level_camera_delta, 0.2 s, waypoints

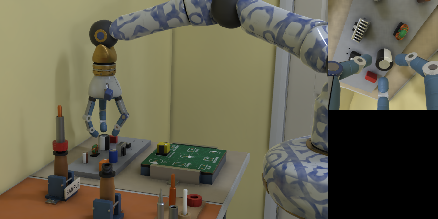R -148 389 1337, 0 100 0, -95 0 30, 42, tips 0 -28 147, 25 15 147, -25 14 147. Base. Camera 455, 1 24 97, 100 -2 0

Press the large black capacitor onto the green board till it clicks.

R499515500500500500491t500504500i496498500m505497500 B500500500
